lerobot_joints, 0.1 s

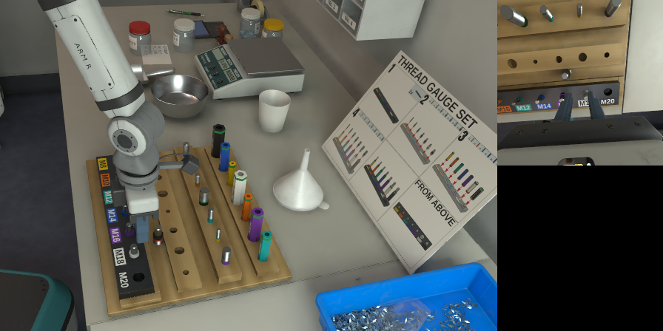R joints 14 40 113 0 27 -35, 533 -115 84, 0 0 -100, 37 -93 0, 28. Torso joints 518. Base. Camera 694 -756 782, 2 77 -63, 99 6 10
{"j1.pos": 13.7, "j2.pos": 40.2, "j3.pos": 113.1, "j4.pos": 0.1, "j5.pos": 26.8, "j6.pos": -35.5, "grip.pos": 26, "t1.pos": 517.7, "forward.pos": 0.0, "left.pos": 0.0, "turn_left.pos": 0.0}

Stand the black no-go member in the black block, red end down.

{"j1.pos": 10.1, "j2.pos": 41.0, "j3.pos": 111.1, "j4.pos": 0.2, "j5.pos": 28.1, "j6.pos": -32.0, "grip.pos": 26, "t1.pos": 517.7, "forward.pos": 0.0, "left.pos": 0.0, "turn_left.pos": 0.0}
